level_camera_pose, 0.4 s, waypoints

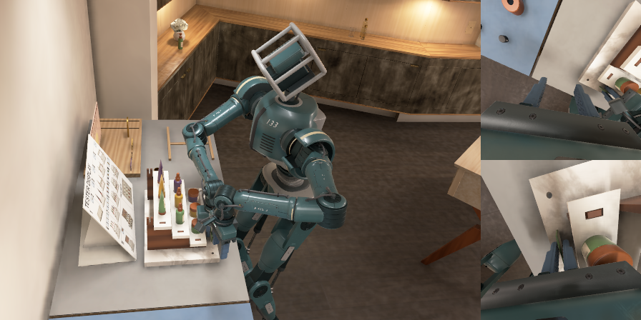R 9 1171 1174, 0 100 0, -99 0 -17, 10. L 41 1039 978, 0 100 0, -41 0 91, 54. Base. Camera 1188, 6 58 82, 99 -10 0
R502793543500600500401500483010 L510760494500600500459500591054 B500500500

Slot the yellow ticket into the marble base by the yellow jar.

R502782543
